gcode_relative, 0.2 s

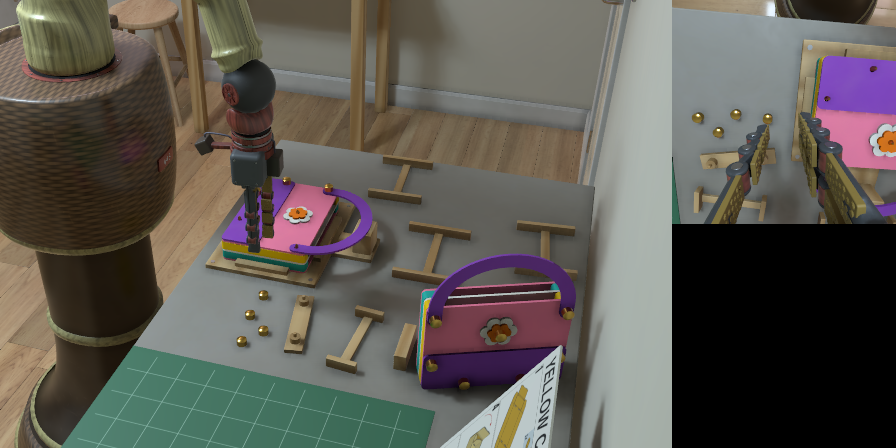R 463 -190 116, -1 0 -100, -11 99 0, 34. Base. Camera 926 -1307 973, -23 79 -57, 96 28 0

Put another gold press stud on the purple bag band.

G91 G1 X4.2 Y-42.1 Z-13.0 A0.2 B0.0 C-4.0 S33.8
